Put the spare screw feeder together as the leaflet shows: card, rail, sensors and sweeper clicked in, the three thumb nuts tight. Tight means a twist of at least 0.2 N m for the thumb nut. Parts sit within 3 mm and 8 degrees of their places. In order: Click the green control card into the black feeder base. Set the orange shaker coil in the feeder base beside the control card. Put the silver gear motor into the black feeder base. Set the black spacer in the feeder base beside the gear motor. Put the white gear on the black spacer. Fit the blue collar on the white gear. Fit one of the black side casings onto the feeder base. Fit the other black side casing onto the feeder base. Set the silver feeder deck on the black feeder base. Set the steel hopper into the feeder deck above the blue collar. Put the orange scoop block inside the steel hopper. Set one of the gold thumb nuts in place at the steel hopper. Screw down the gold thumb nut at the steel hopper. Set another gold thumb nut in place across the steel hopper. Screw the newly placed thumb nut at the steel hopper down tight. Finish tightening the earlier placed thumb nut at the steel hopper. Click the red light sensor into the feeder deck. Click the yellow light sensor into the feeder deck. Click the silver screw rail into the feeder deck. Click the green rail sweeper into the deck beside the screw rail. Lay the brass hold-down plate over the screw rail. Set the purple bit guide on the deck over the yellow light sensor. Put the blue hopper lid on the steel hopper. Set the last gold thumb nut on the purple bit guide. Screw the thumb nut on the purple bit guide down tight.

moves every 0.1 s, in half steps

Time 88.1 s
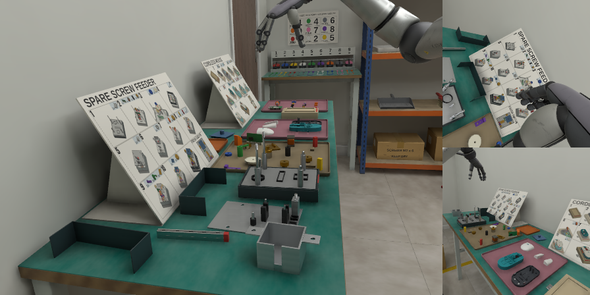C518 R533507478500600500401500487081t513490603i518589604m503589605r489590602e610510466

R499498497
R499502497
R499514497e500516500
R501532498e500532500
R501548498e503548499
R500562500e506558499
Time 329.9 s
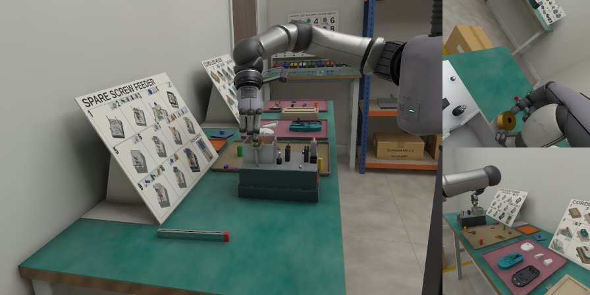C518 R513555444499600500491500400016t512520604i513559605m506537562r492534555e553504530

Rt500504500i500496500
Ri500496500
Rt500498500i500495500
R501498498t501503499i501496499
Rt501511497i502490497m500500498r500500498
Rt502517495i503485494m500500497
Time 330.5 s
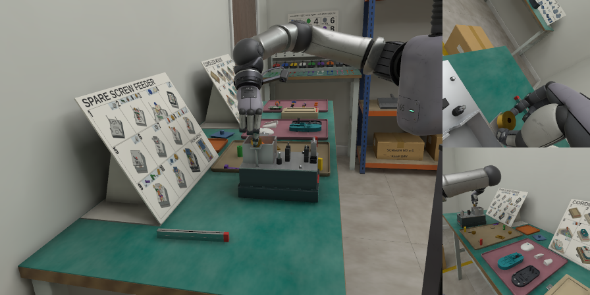C518 R513554444499600500491500400011t513522604i513554605m506537562r492534555e553504530

Rt501517495i502485494r500500497
R503498499500528500500i502484495m500500497
R503498499502566501500r500500498
R503498499500598500500m500500497r500500498
R504498498500612500500r500500498
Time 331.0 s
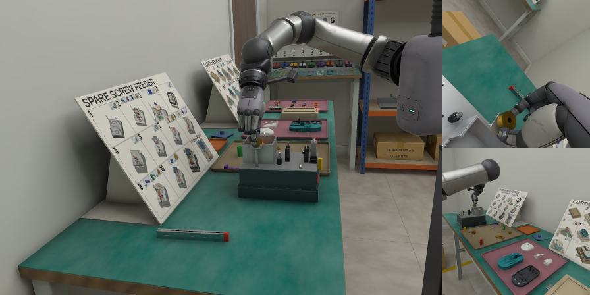C518 R513555444499600501464501407010t512523604i513554605m506537557r492534551e556496529

R503498499498616499500e561364418
R501498498498618499500t504516496i502485495m500500498r499500498
R500498500499620502500e560402379
R500498500501626503500
R500498500501634503500t506516495m500501498r500501498
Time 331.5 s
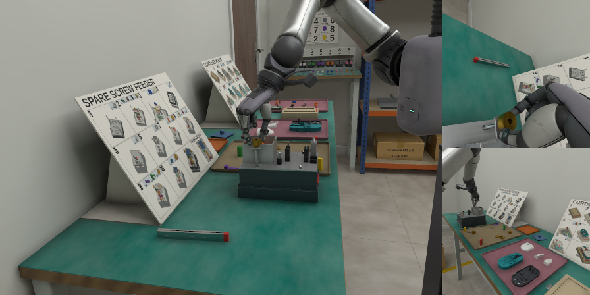C518 R513555445501600501407502463009t511523604i513554605m506537554r491534549e567473509

R499498497501640503500e529480367
R499498497501644503500
R500500496501646503500
R500500496502646501500t504518495i502488496r500501500e491542390
R502500494500646500500e465564417
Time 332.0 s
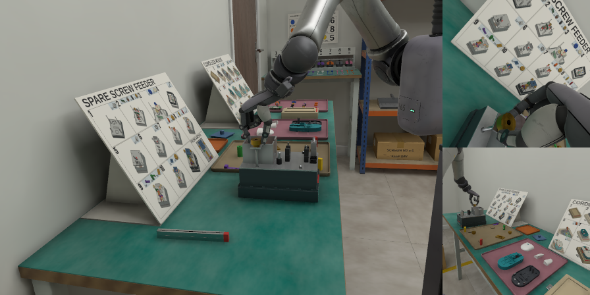C518 R513554445500600500418500557011t511521604i513552605m506538553r491535547e571472484

R502500494500646500500e448582439
R500500496501646498500t507519494
R500500496501646498500
R500500496499620497500e461582461
R500500496499576497500
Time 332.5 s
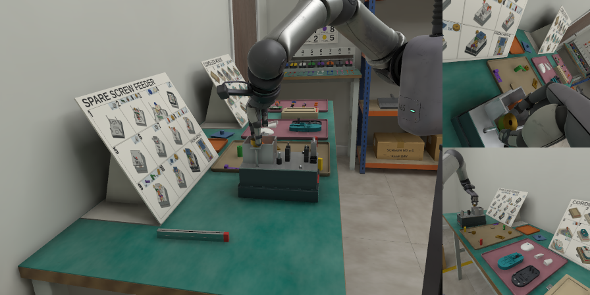C518 R513554445500600500503500600010t509524604i513554605m506538553r491536547e562489473

R501500498499538497500t508516496i502485495
hold
hold
hold
R500500500500500500500
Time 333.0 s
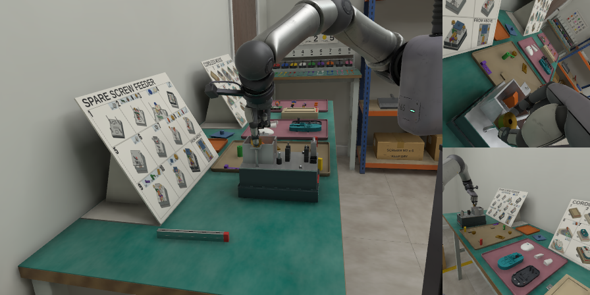C518 R513554445500600500519500598010t511524604i513554605m506538553r491536547e560492472

hold
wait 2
Rt505514496i502487496
Rt503506499i501495499
Rt500499500i500501500
Rt500498500i500502500
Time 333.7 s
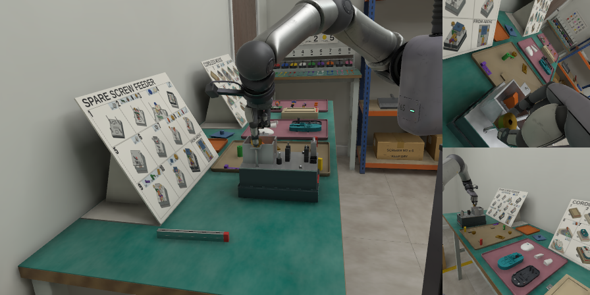C518 R513554445499600501519499598011t511523604i512555606m506538553r491536547e561492472

Rt500497500i500503500
Rt500497500i500504500
Rt501495500i500505500m500499504r500499503
Rt501496500m500500505r500498505
Rt501498500m500500505r500498506
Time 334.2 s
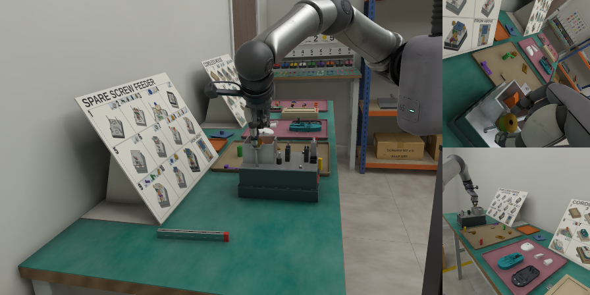C518 R513554445500600500519500598020t512517604i512561605m506537557r491534551e560492472

Rm500500505
Rm499500504r500500503
Rm499499504r500500502
Rm500500502
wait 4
R502498501498500499500
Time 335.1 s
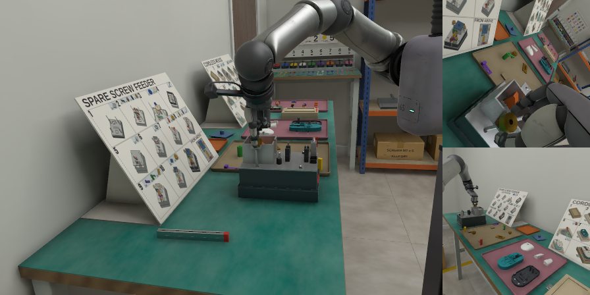C518 R513555445500600500519500598020t512517604i513562606m506537562r491534555e560492472

hold
hold
hold
R503488499
R501476498
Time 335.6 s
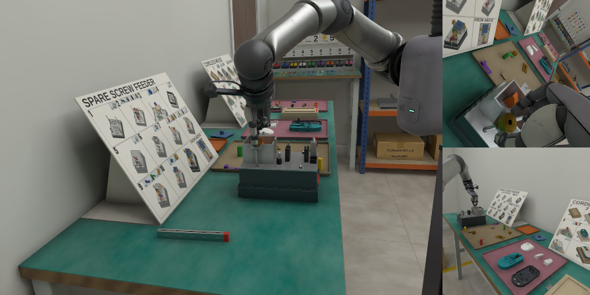C518 R513554445501600499519500598020t512517604i513562606m506537562r491534555e560492472

R501460498
R501450498
R503444499
R502444501e503488507
R502458501
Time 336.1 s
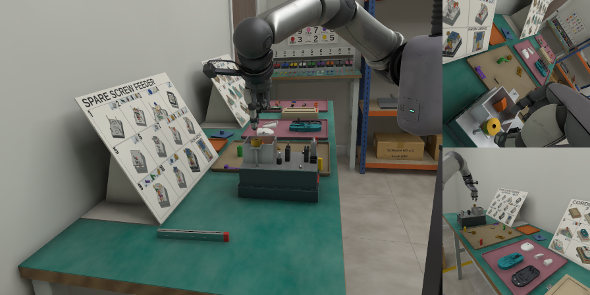C518 R513544445500600499519501598020t512517604i513562606m506537562r491534555e562489472

hold
hold
hold
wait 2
R502498501501498498500
R501498503499496494500
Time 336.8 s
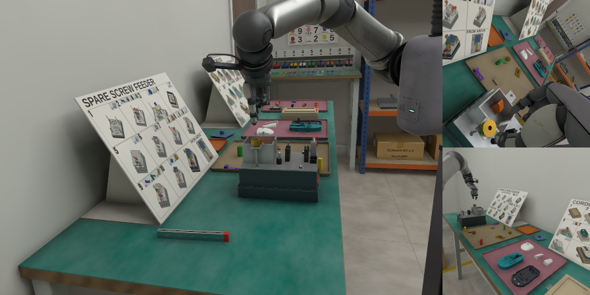C518 R513542445501600499519500598020t512517604i513562606m506537562r491534555e562488473

R500500507498492492500
R499500513496488488500
R500500519493482484500
R498500525489476479500e496486526
R500500531488470474500e498484529
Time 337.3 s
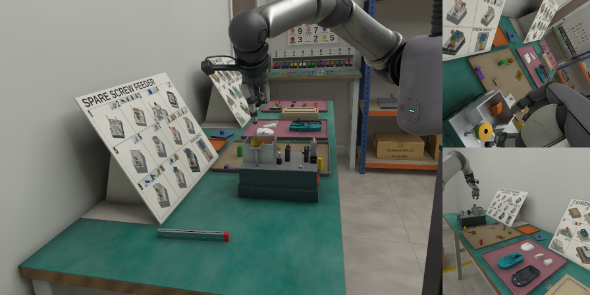C518 R513542447508600497511502599020t512517604i513562606m506537562r491534555e561488476

R501502536484464469500e497482536
R502502542482458465500e495480542
R506502546480452461500e495480549
R509502550476448459500e496480552
R513500555473442457500e497480557
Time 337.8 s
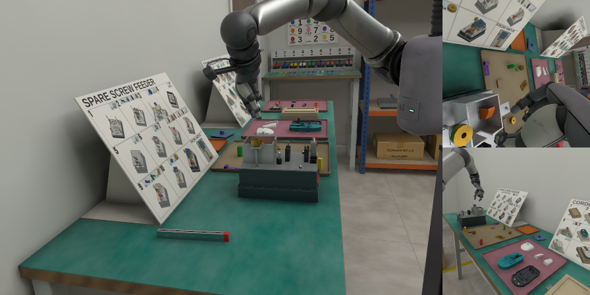C518 R514543456536593491482516597020t512517604i513562606m506537562r491534555e560484484

R517500560469438455500e499478561
R521502565466432453500e501480567
R526502568463428453500e503480570
R530502569459424453500e505482574
R534502571454420452500e509484576
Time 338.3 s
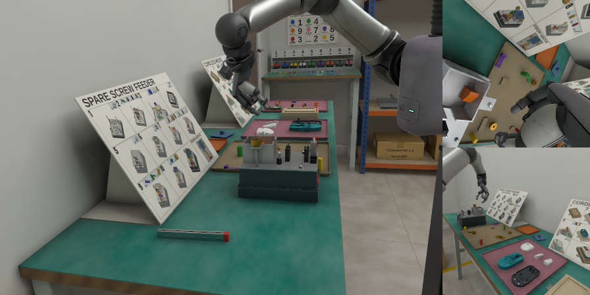C518 R519543467564576495454544577020t512517604i513562606m506537562r491534555e560480498

R538504571451416455500e511486580
R540506572447412457500e514488582
R543508570442408461500e518492584
R547510568440406464500e521494584
R548512566438406468500e523498583
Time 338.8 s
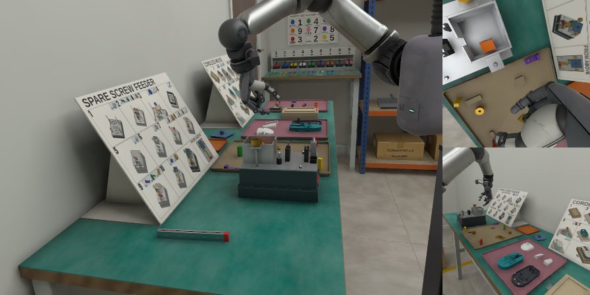C518 R528544484582554519443581513020t512517604i513562606m506537562r491534555e563477514

R549516561436404474500e526502583
R549520557434404477500e527506581
R549522550431404482500e529510577
R549524543430406487500e530512576
R547526534430408494500e531516574
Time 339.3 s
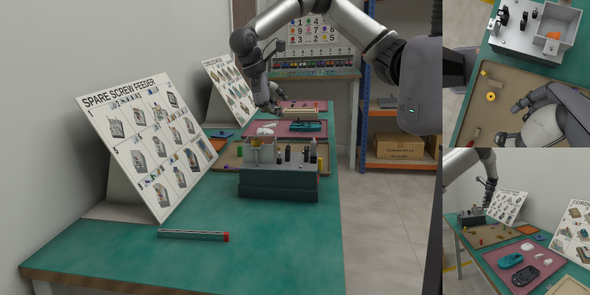C518 R536547496570556544467580450020t512517604i513562606m506537562r491534555e569478531

R547528527430410499500e532518570
R545528519432414502500e532520565
R541528509433418505500e531522560
R539526501435422509500e530524557
R537524497438426513500e531526552
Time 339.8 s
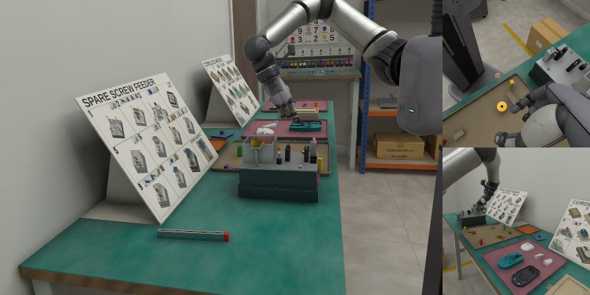C518 R545555501538581545516542411020t512517604i513562606m506537562r491534555e575482544

R536522492441432515500e528526549
R534518488444438517500e527526543
R530516486449444517500e525524539
R527514484453450518500e522524533
R522510483461456518500e520522529
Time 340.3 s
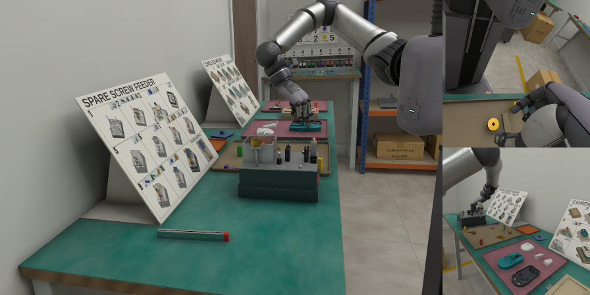C518 R550559499515596524550513414020t512517604i513562606m506537562r491534555e581487553

R521508482466462516500e516520524
R517506485471470512500e513516520
R513504487476476511500e511512516
R511502490483482508500e507510511
R507502493490488505500e505506508
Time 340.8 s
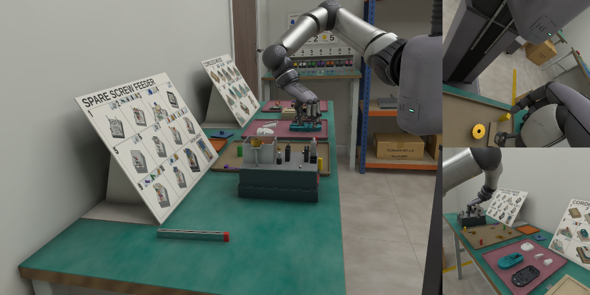C518 R553561495502600503568501427020t512517604i513562606m506537562r491534555e583490556

hold
R502500497
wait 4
R499498497
hold
hold
R499518497
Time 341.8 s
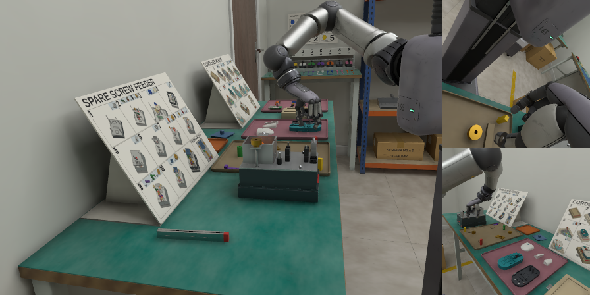C518 R553561494500600500571500429020t512517604i513562606m506537562r491534555e583491557

R499536497t500496500i500503500
R500558496
R501566498i500503500
R501566498
R501556498499502502500
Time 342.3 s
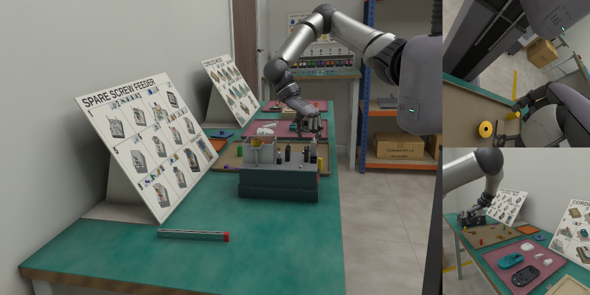C518 R553571494500600500571500429025t512513604i513565606m506537562r491534555e579493556

R501536498
hold
R501506498500500500500
hold
hold
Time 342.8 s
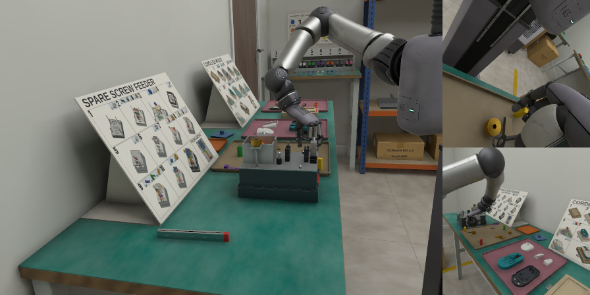C518 R553576494500600500570500429025t512513604i513565606m506537562r491534555e577495555

hold
R499512497
R499526497
R499536497
R501534498
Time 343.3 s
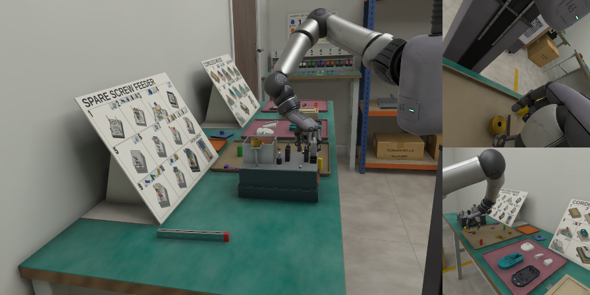C518 R553580494500600500570500429025t512513604i513565606m506537562r491534555e576496555

R501528498
R501522498500498500500
R501518498
R501514498
hold
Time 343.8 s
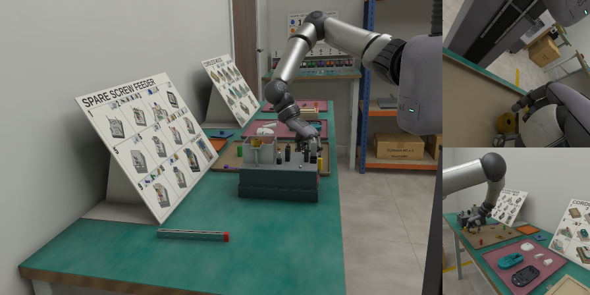C518 R553584494500600500571500429025t512513604i513565606m506537562r491534555e573498554

hold
hold
Rt501505500i500495500
Rt501506500
Ri500494500
Rt500505500i500494500
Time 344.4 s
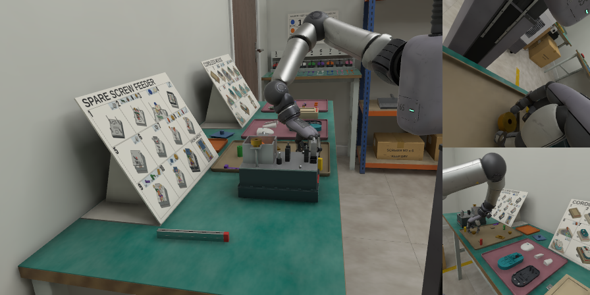C518 R553585494500600500571500429018t513518604i513560606m506537562r491534555e573498554

Rt500504500i500494500
Rt500504500i500494500
Rt500504500i501494500
Rt500503499i501496499
Rt500507498i501492497m500500498r500500498
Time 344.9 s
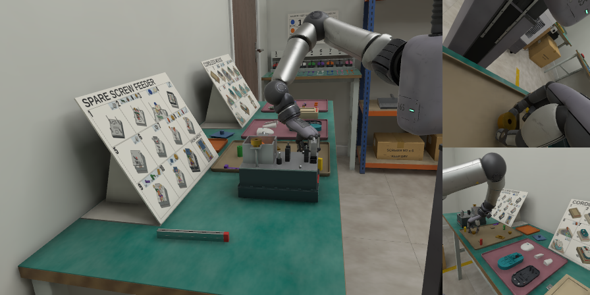C518 R553585494500600500571500429013t513521605i513555606m506537562r491534555e573498554

Rt501509498i501491497m500500497
Rt501510498i501491498r500500497
Rm500500497
Ri501491498r500500498
Rm500500497r500500498
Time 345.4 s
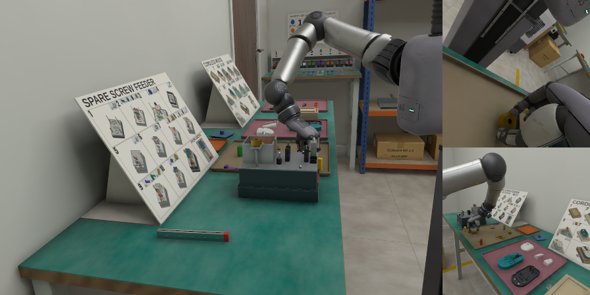C518 R553585494500600500571500429011t513522604i513554606m506537558r491534551e573498554

hold
Rt500509498m500500497r500500498
hold
Rm500500498r500501498
hold
R499492497m500501498r500501498
R499480497
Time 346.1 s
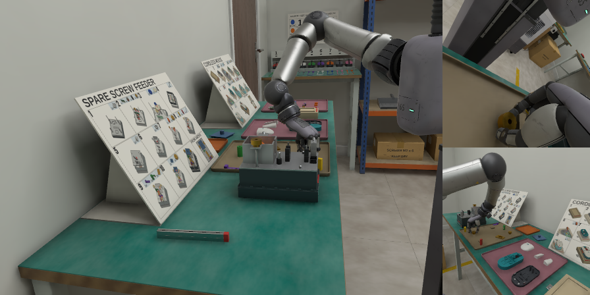C518 R553585494500600500571500429012t513522604i513554606m506537554r491535548e573498554

R498462496
R494444494
R484426485
R468410473
R447402457
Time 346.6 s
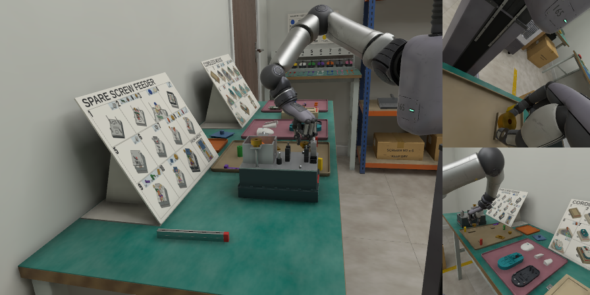C518 R550571491500600500571500429012t513522604i513554606m506538553r491535547e576493553

R429404441
R413410429
R404416420
R405426419
R411436423497502501500
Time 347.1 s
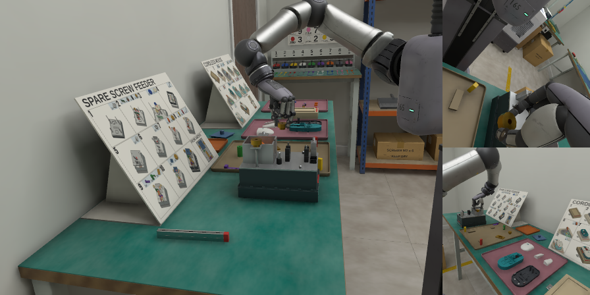C518 R534555479500600500571500429012t513522604i513554606m506538553r491535547e567487539

R424450433
R437464446
R453482459
R468502473
R482514484
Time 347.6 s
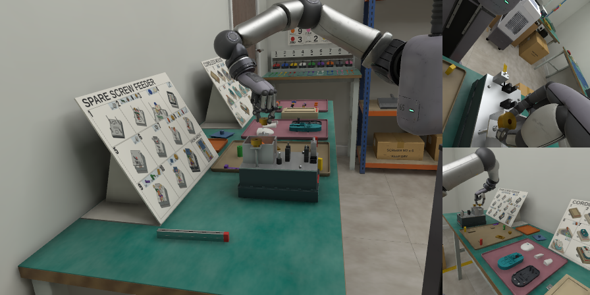C518 R520549468500600499570499429012t513522604i513554606m506538553r491535547e559488527

R493518493
R498514496
R501508498
hold
hold
